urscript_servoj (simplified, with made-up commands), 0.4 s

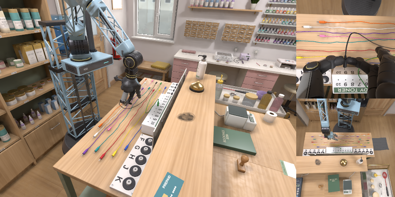R joints 34 38 31 110 -28 48 -87, 628 -112 149, -15 -2 -99, -19 98 1, 3, tips 0 -15 158, 30 97 176, 0 11 160, -30 104 173. Torso joints 591. Camera 1168 -727 682, -46 72 -52, 83 56 4
servoj([0.5938, 0.6587, 0.5408, 1.9279, -0.4868, 0.8416, -1.5227])
rq_move(250)
set_thumb([0.000, -0.015, 0.158])
set_index([0.030, 0.097, 0.176])
set_middle([0.000, 0.011, 0.160])
set_ring([-0.030, 0.104, 0.173])
set_torso([0.591])

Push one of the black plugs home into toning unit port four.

servoj([0.4741, 0.6665, 0.5847, 1.9157, -0.6506, 0.9910, -1.7403])
rq_move(255)
set_thumb([0.000, -0.007, 0.154])
set_index([0.030, 0.095, 0.176])
set_middle([0.000, -0.002, 0.153])
set_ring([-0.030, 0.108, 0.170])
